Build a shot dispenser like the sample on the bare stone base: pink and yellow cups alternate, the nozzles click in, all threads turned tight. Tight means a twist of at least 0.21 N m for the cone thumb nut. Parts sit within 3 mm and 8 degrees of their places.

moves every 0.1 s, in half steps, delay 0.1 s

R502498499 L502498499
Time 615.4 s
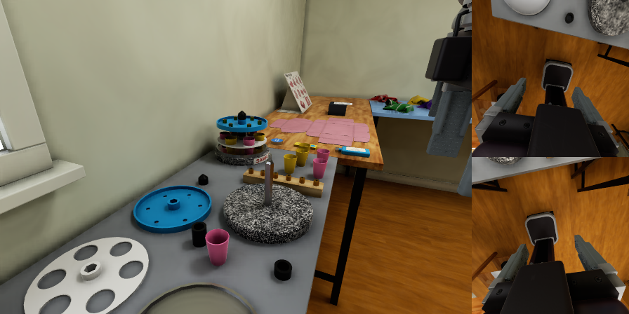C522 R604530371500600500540500591094e633410362 L556527307500600500540500592094e589412288

B503499500
B511498500
B522496499
B533493499
B543491499
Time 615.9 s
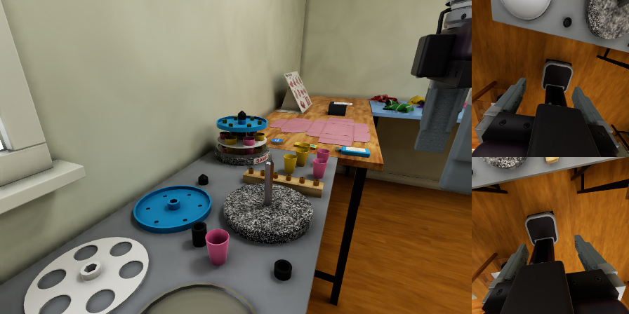C522 R598530375499600500541500591094e626410367 L550526311500600500540500591094e582412293

B550489499
B556488498
B559487498
B561487498
B560487499
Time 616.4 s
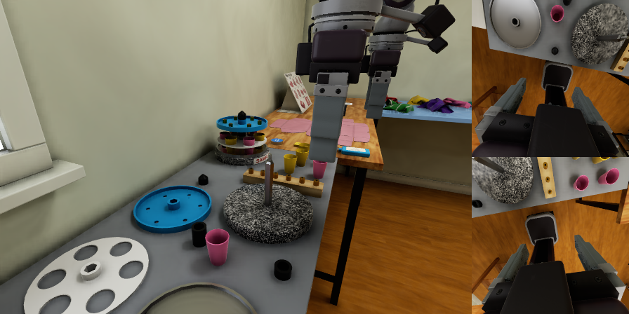C522 R572530395500600500541500591094e601410386 L524527331500600500541500591094e557412312

B558488499
B554489499
B547491498
B538492499
B529494499
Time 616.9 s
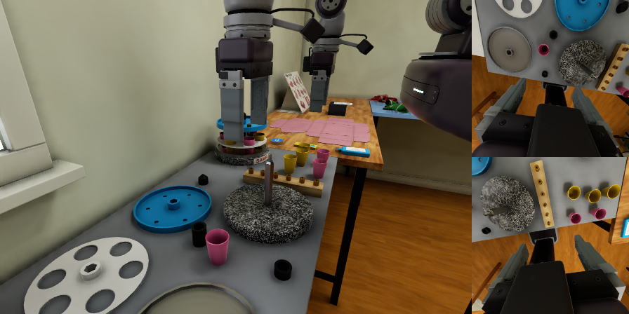C522 R550530412500600500542500591094e579410402 L501527349501600499541500591094e535411329

B518496499
B508498500
hold
hold
hold
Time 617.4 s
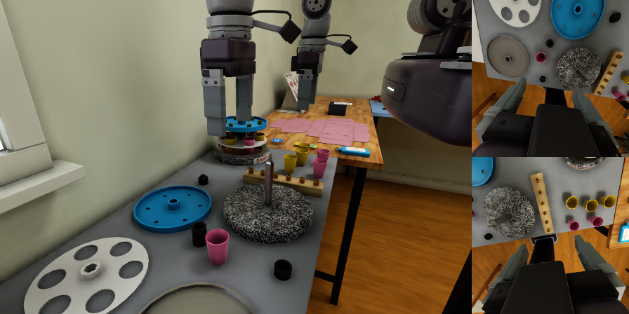C522 R547530414500600500542500591094e575410406 L498526351500600500541500591094e531411332

hold
hold
hold
hold
hold
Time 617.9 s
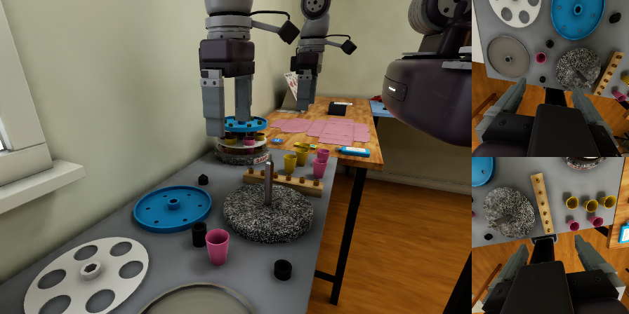C522 R546530415500600500542500591094e575410406 L498527351500600500541500591094e530412332

hold
R504498519 L499512488498508497496
R504498544 L497526475496516491489
R507500566 L494538463493524486500
R509500579 L494544456490530485493
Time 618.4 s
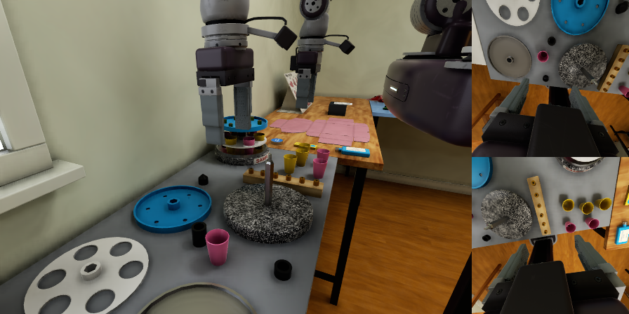C522 R547530423500600500542501591094e575410410 L497532346507600496551500586083e525415332

R510498588 L495548450487532485500
R511498592 L493548449487532485494
R512498594 L491548448485530486500
R511498592 L491550448484532487495
R510498591 L489550446484532487500
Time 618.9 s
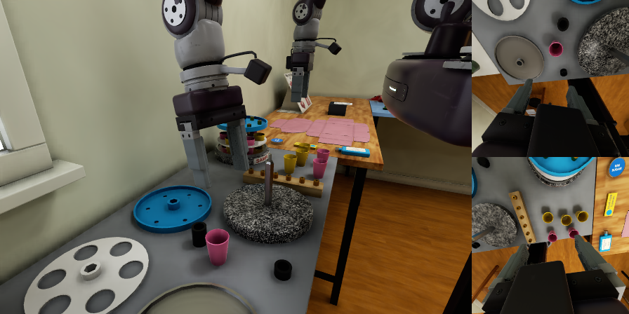C522 R549530448499600499542501591094e576413424 L494545333518596480574500567065e512428333

R509498584 L489550446483532490496
R509500565 L488550445482532491500
R508500546 L487552443482532491496
R504500524 L486552441482532491500
R502498506 L485554440481532494500
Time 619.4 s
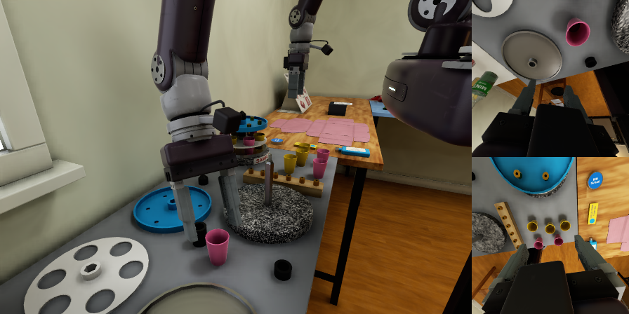C522 R550530463500600500542501591094e577417432 L491560318520589460590499543057e502444333

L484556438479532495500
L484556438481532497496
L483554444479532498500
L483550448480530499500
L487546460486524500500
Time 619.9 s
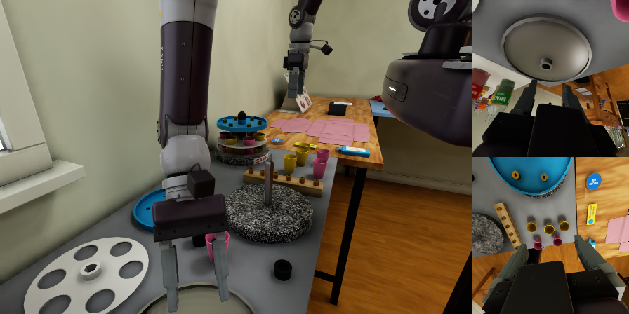C522 R550530463500600500542500591094e577417432 L486575302510579440599499516053e497463332

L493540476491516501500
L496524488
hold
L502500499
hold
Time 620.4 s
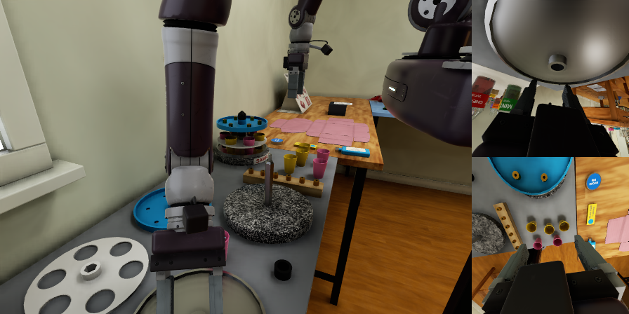C522 R550530463500600500542500591094e577417432 L485581299506577436600500509053e497470332

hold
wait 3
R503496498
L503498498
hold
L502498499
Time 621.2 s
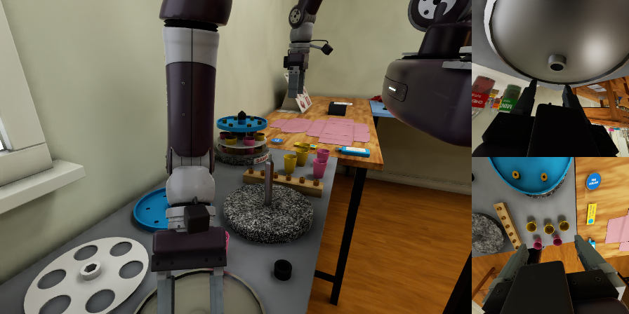C522 R550530463500600500542500591094e577416431 L485581299506577436600500509053e497469332

hold
L501496502500502500500
L501490509500510500500
L501484516500518500500
L501484526500524500500
L502490530500530500500
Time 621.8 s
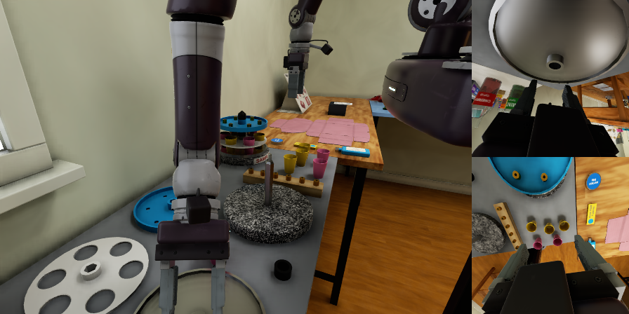C522 R550530463500600500542500591094e577416431 L485578303498577436600500496053e499467336

L500506524500526500500
L499516516500516500500
L500514507500508500500
L501506502
hold
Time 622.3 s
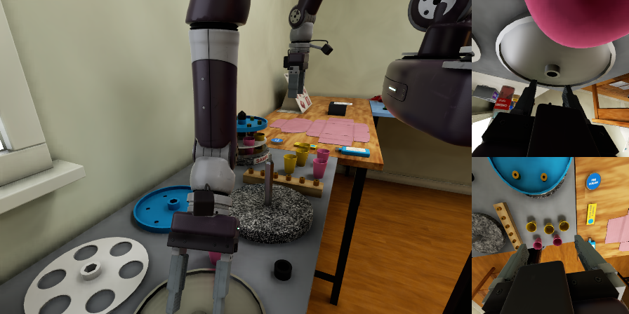C522 R550530463500600500542500591094e577416431 L484580307489576436598500482053e501469340

hold
hold
L502514499501500502494
L500528500501500502490
L500534500
L500530500
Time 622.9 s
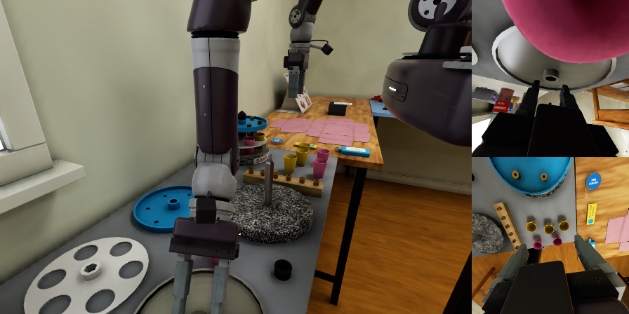C522 R550530463500600500542500591094e577416432 L484585307489577437598500482043e501474340

L500518500
hold
L502498499
L500498497500500500460
L500498497500500500460
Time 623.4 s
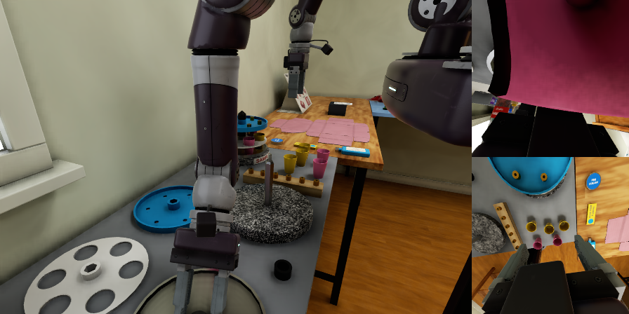C522 R550530463500600500542500591094e577416432 L484588307488577437598500482043e501476340

L502498499500500500460
L502498499500500500490
L502498499500500500490
L502498499500500500490
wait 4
L502474499
L502448499
L502420499500502500500
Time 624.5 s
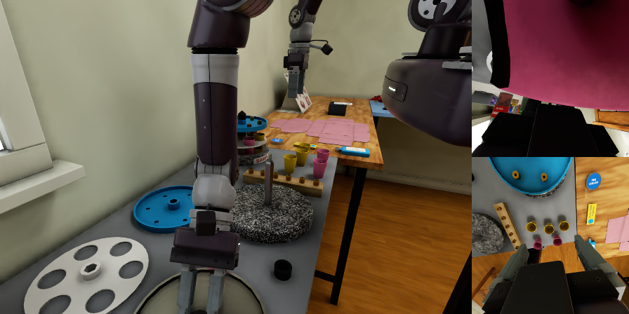C522 R550530463500600500542500591094e577416431 L484584307488577437598500482031e501471340

L500402497
L499392498
L500392500499502498500
L504392509499506498500
L510396522498510501500
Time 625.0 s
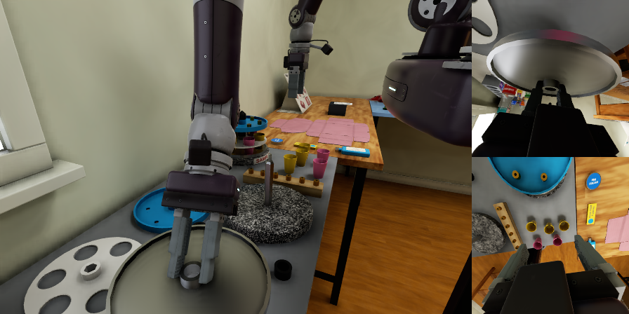C522 R550530463500600500542500591094e577416432 L484558308487577438598500480031e507444338

L521410541498518501500
L531426562499526498500
L536450577499532498500
L539472585500534500500
L542488588500536500500
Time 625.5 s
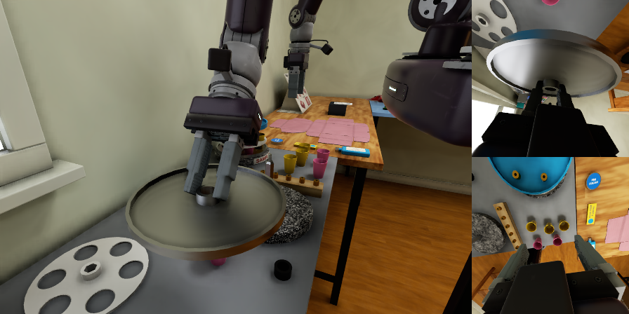C522 R550530463500600500542500591094e577416432 L491539323473577442591500458031e524429347

L544498588500536500500
L546500590500536500500
L546500590502538499500
L543502590502538499500
L543504590500536497500
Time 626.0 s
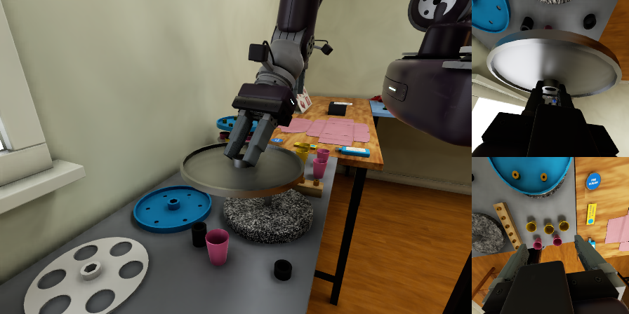C522 R550530463500600500542500591094e577416431 L502538348454576454571501430031e541428360

L543506590499536498500
L543508590500538500500
L543512587503536500500
L542514581502534499500
L532518560502526499500
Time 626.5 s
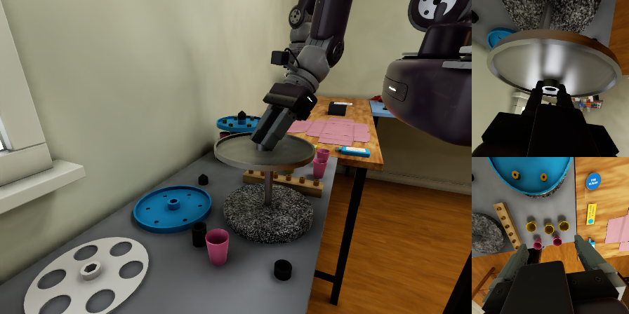C522 R550530463500600500542500591094e577416432 L513541372442576471544500410031e554432368

L520522540502518499500
L510516518
hold
hold
hold
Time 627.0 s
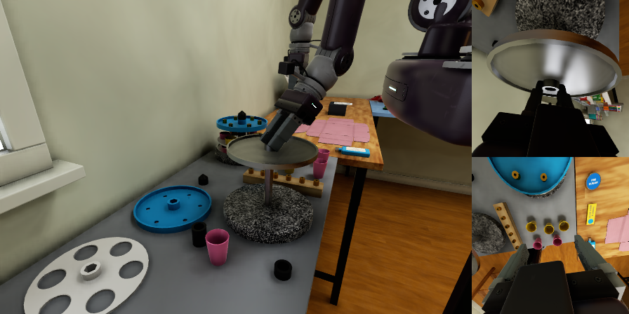C522 R550530463500600500542500591094e577416431 L517545380440577478534500406031e557435371

hold
L499514498
L498530497
L498534497
L500528497
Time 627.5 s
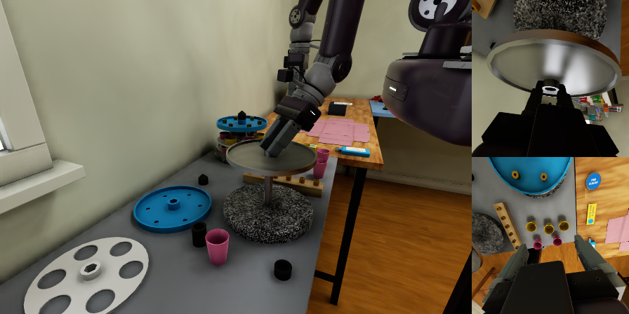C522 R550530463500600500542500591094e577416432 L516550380440577478534500406031e556440373

L502530496
L503536498
L502548496
L502562496e497558524
L502568496e498566528
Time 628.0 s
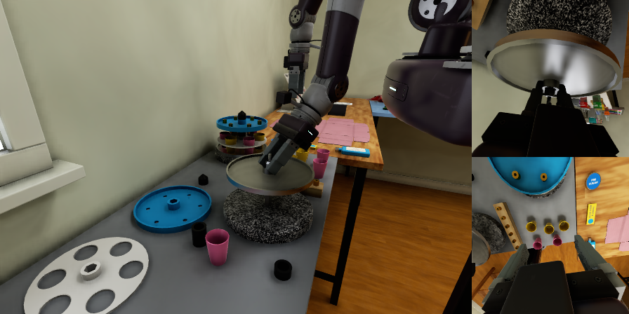C522 R550530463500600500542500591094e577416432 L516563380440577478534500406031e555452378

Re498502501 L502568496e497566519
L502564496
L502556496
L502540496
L502524496
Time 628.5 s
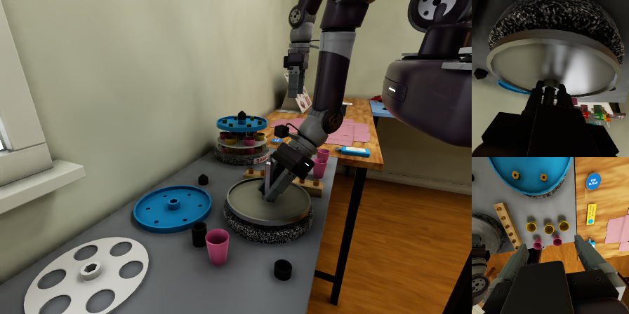C522 R550530463500600500542500591094e577416431 L516579380439577478534501406031e554467381

L502510496
L502502496
hold
hold
L500498497
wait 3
L500498497500500500517
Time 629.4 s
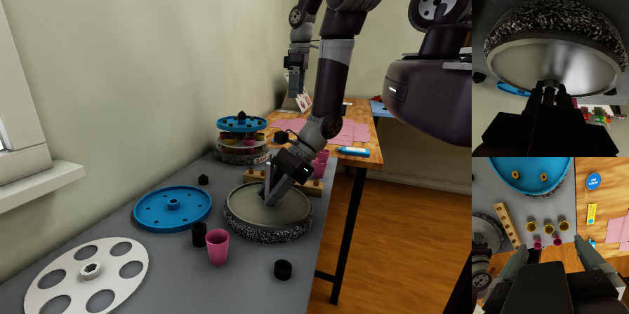C522 R550530463500600500542500591094e577416431 L516580380440577478534500406031e554469381

hold
hold
hold
L507494500
L522478504
L536458509
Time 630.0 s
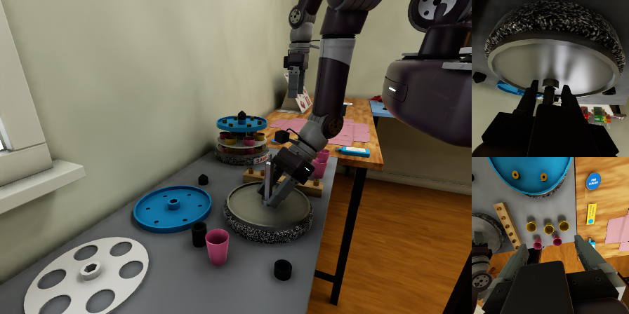C522 R550530463500600500542500591094e577416432 L518579381440577478534500406048e556467381

L544436514
L540418511
L523404506
L507398495500496500500
L496398481498492501500
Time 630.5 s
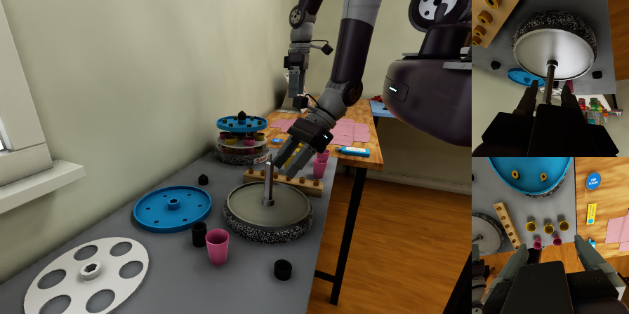C522 R550530463500600500542500591094e577416432 L526556383440577479534501406048e563446377

L493408459498486501503
L490432429498478501500
L486458407498472501500
L486484395497470500500
L485506394497470500500
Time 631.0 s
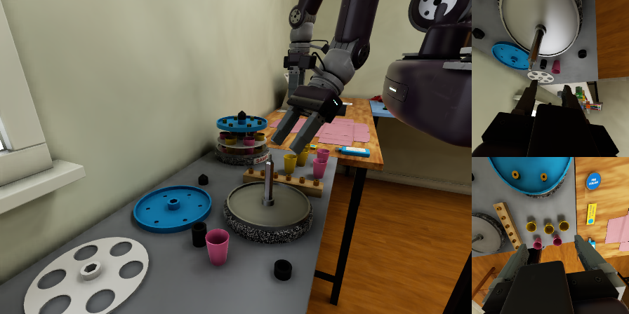C522 R550530463500600500542500591094e577416432 L523541364445577467552500415051e558431367

L485530398498470501500
L488552406500472500500
L493570420500478500500
L494580436500482500500
L496588449500486500500
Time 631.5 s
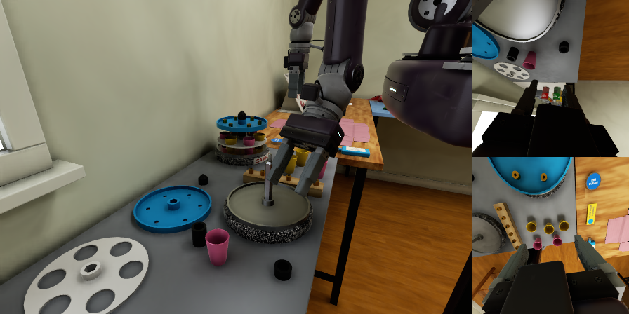C522 R550530463500600500542500591094e577416432 L520557342454577455570500429051e547444368

L499590457500488500500
L499588460500490500500
L499580467501492502500
L500562478503494500500
L500540490
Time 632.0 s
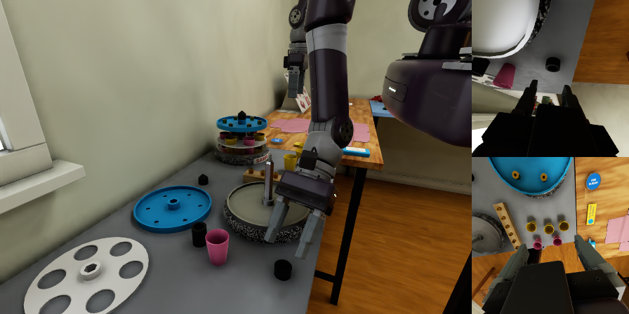C522 R550530463500600500542500591094e577416432 L519579333458576451576500436051e541467369

L502518496
L502504499
hold
hold
L497514500
L496530501500500500492
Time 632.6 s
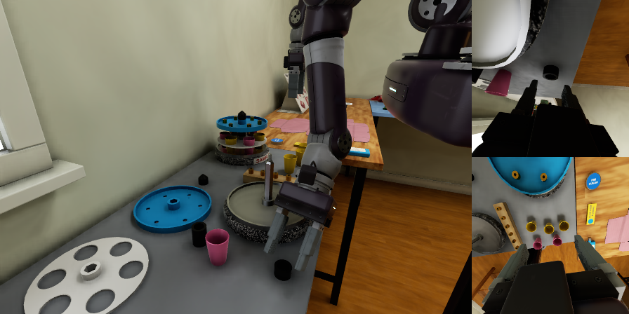C522 R550530463500600500542500591094e577416432 L519582333458577451576500436051e540471369

L498534501
L500530500
L502518499
hold
hold
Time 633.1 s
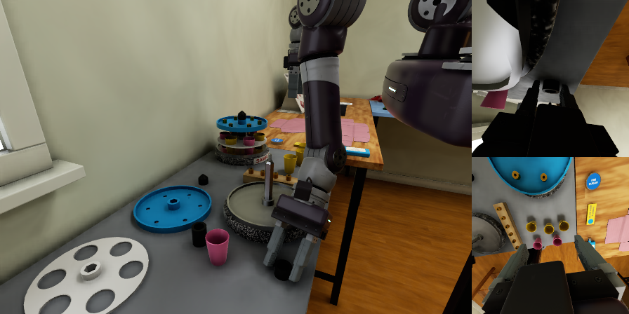C522 R550530463500600500542500591094e577416432 L518589333458576451577500436043e540477369

L500500497502500499460
L500500497500500497460
L500500497499500498463
hold
hold
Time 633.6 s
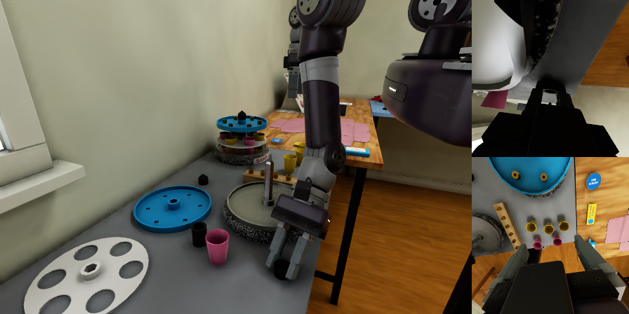C522 R550530463500600500542500591094e577416432 L518589334459576451577500436030e540477369

hold
L501480502500502500500
L500454510500506500500
L500430522500510500500
L500416532500512500500
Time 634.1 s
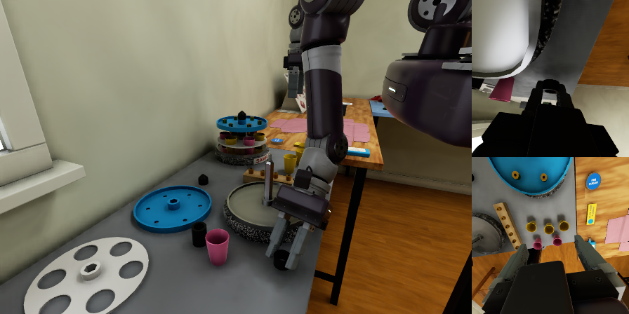C522 R550530463500600500542500591094e577416432 L518581336457577453574500432030e541468370

L499408537500512500500
Re502500499 L497406538498514501500e519406503
L496406539498514501500
L496406544498516501500
L499410552500518500500
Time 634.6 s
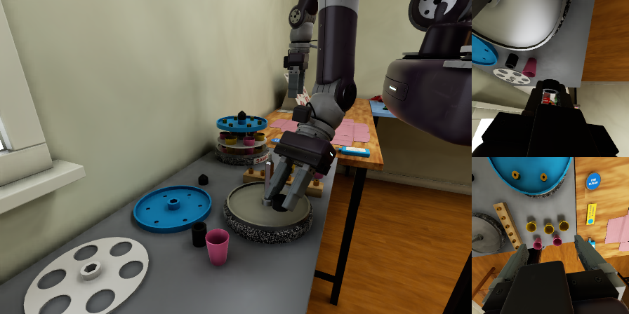C522 R550530463500600500542500591094e577417432 L518556348451577459564500423030e548443369

L498418560500520500500
L497434573498524501500
L497454587498528501500
L499480596500530500500
L498502592501528502500
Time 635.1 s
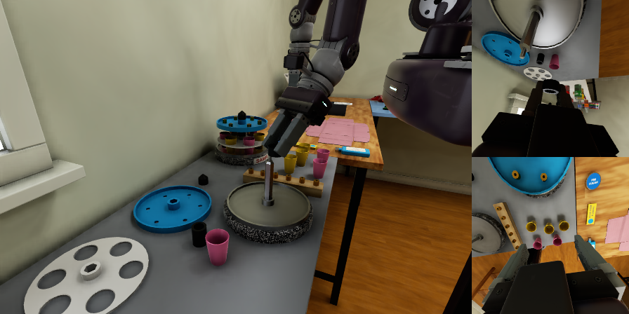C522 R550530463500600500542500591094e577417431 L517541369443577471545499410030e555431368

L499516569503522500500
L500520542502514499500
L500514517
L501506502
hold
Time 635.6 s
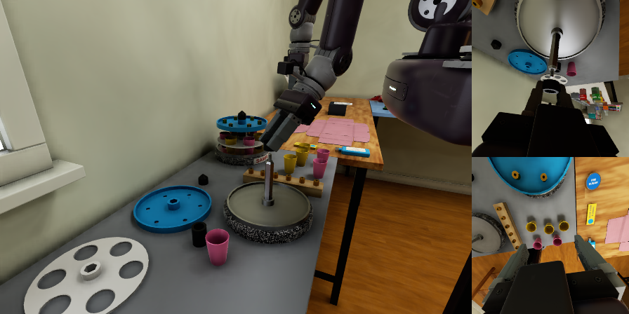C522 R550530463500600500542500591094e577416431 L516545380440577478535500406030e556436372

L500498497501502502500
hold
L502500499500500500500
hold
L500498497
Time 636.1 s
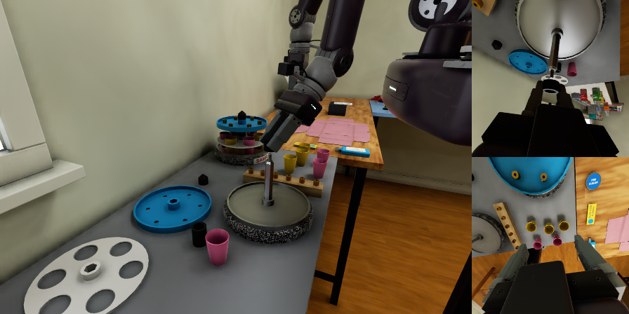C522 R550530463500600500542500591094e577417431 L516545380439577478534500406030e556436372

hold
hold
hold
L501498494
hold
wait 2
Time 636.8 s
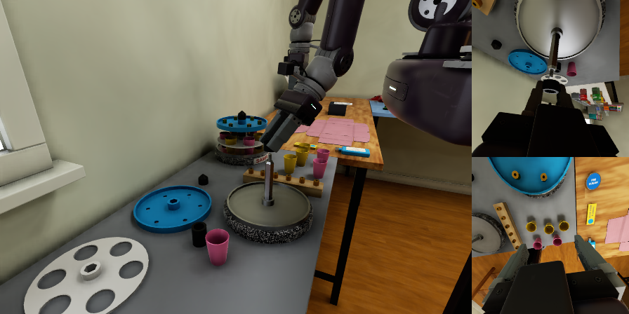C522 R550530463500600500542500591094e577417431 L516545379440577478534500406030e556435371

L502518499
L502536499
L502538499
L500532497
L500536497
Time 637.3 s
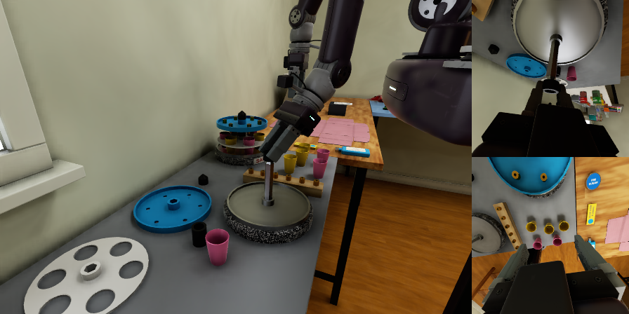C522 R550530463500600500542500591094e577417431 L516553380439576478534500406030e556442375

L502544496
L501560494
L501570494
L501572494
L501566494
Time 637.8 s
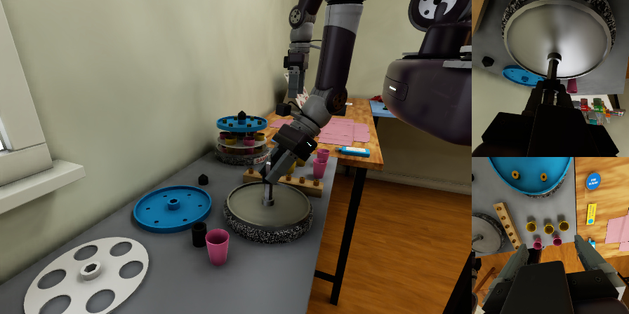C522 R550530463500600500542500591094e577416431 L516569380439576478534500406030e555458379

L501550494
L503532493
L503516493
hold
hold
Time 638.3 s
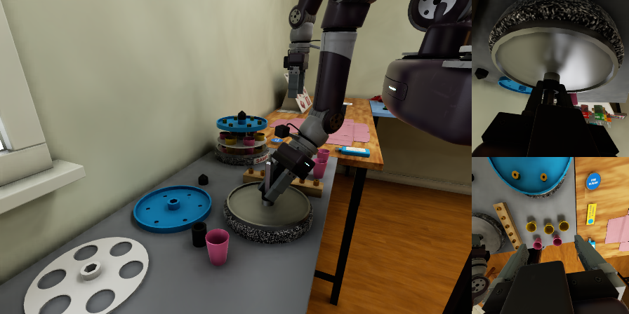C522 R550530463500600500542500591094e577416431 L516577380439576479534500406030e555465380

L500498497500500500500
hold
hold
hold
L500498497500500500518
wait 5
L503498498
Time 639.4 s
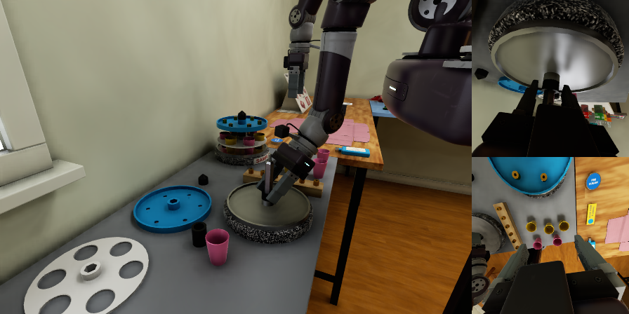C522 R550530463500600500542500591094e577416431 L516577380439576478534500406048e555465380

L516484501
L531466505
L541440510
L544418514
L526404506
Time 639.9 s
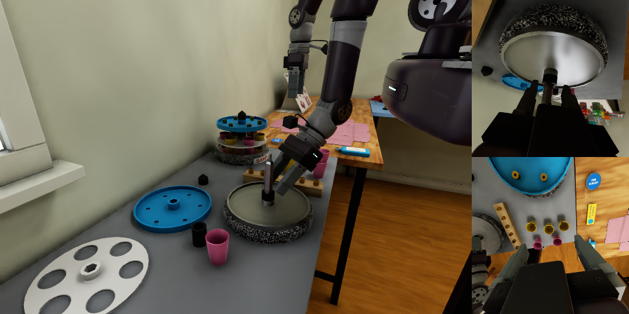C522 R550530463500600500542500591094e577416431 L523567382439576479533501406048e562454379

L502396496
L467408481
L437432466
L415458455
L406476449
